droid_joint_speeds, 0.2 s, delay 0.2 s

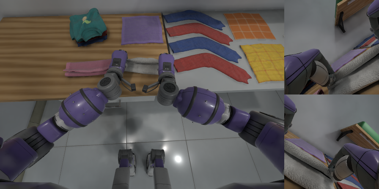R joints 53 34 -68 110 -42 -72 88, 531 -94 806, 64 -6 -77, 76 -8 64, 0, tips 15 45 122, 19 58 126, 4 55 125, -13 50 122. L joints 41 30 -48 108 -39 -47 73, 550 82 804, 63 -6 -77, -77 7 -64, 0, tips 14 -42 123, 17 -57 126, 3 -54 125, -13 -48 122. Torso joints 406. Base. Head 0 66. Camera 155 0 1263, 41 0 -91, 0 -100 0

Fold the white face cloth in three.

[-0.05, 0.02, -0.02, -0.02, -0.15, 0.03, 0.12, 1.00, 0.000, 0.000, 0.000, 0.000, 0.000, 0.000, 0.000, 0.000, 0.000, 0.000, 0.000, 0.000, -0.06, 0.00, 0.02, -0.02, -0.20, 0.08, 0.13, 1.00, 0.000, 0.000, 0.000, 0.000, 0.000, 0.000, 0.000, 0.000, 0.000, 0.000, 0.000, 0.000, 0.000, 0.000, 0.000, 0.00, 0.00, 0.00]
